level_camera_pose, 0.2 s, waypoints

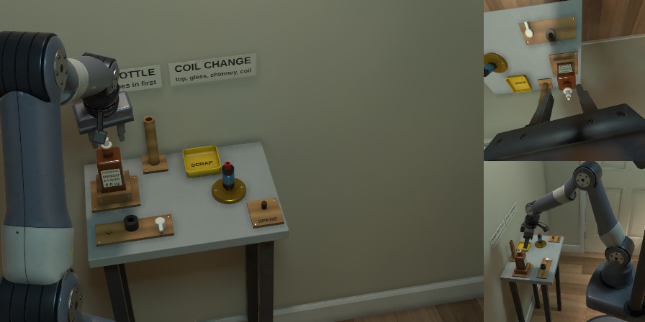R -303 1038 1233, -8 95 30, -94 3 -35, 46. Base. Camera 1245, -1 67 74, 100 2 0
R424759558492595530406503465046 B500500500

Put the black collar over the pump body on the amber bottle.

R430766546490597520428506431046 B500499499
